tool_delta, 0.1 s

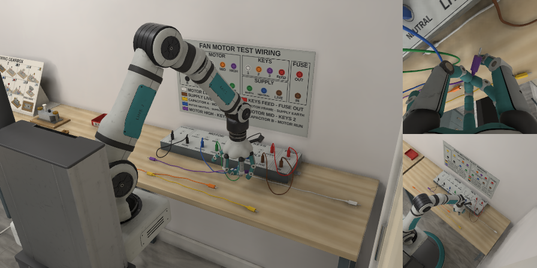R 97 759 1125, 0 100 0, -45 0 -89, 0, tips 0 -7 133, 35 -11 153, 5 5 133, -6 5 133, -111 -36 130. Base. Camera 814, -2 46 89, 100 5 0

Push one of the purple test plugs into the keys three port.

R500500500500500500506t500517483i489503498m488486484r513486485l499500499 B500500500
